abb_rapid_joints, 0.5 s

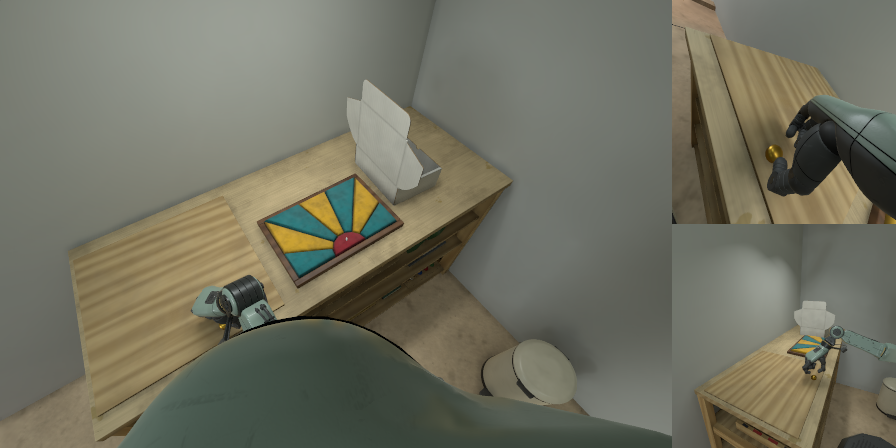R joints -20 -8 115 22 -77 -37, 431 222 43, 0 -1 -100, 54 84 0, 24, tips 22 26 129, 22 87 130, 8 52 90, -13 49 80. Torso joints 763. Base. Camera 100 -19 872, 56 -15 -82, -27 -96 0
MoveAbsJ [-20.0,-7.6,114.8,21.7,-77.3,-36.5], vmax, fine, tool0;
g_MoveTo 24.4;
Set_thumb [22.2,26.0,128.8];
Set_index [22.3,86.5,129.8];
Set_middle [7.8,52.5,89.8];
Set_ring [-13.2,48.6,79.8];
Set_torso [762.6];
Set_base [0.0,0.0,0.0];

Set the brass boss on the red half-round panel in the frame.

MoveAbsJ [-20.0,-8.3,110.8,22.2,-73.0,-38.2], vmax, fine, tool0;
Set_thumb [21.8,26.0,128.4];
Set_index [22.0,86.7,129.9];
Set_middle [8.0,52.5,90.4];
Set_ring [-13.2,49.0,79.6];
Set_base [0.1,0.0,0.0];
